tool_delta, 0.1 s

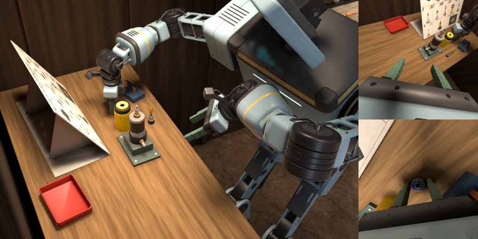R -204 1066 1202, 0 100 0, 1 0 100, 45. L 71 852 881, -70 70 14, 21 1 98, 68. Base. Camera 1078, 3 68 73, 100 -4 0

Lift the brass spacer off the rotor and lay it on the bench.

R500500483 L500500500 B500500500
